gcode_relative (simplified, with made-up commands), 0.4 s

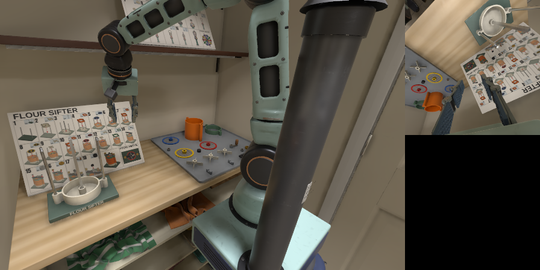R 504 178 272, 46 -12 -88, 36 93 6, 50. Base. Camera -167 374 499, 70 -59 -40, -63 -78 6

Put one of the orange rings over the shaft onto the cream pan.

G91 G1 X5.9 Y-90.5 Z-17.8 A0.8 B3.0 C-11.0 S50.3
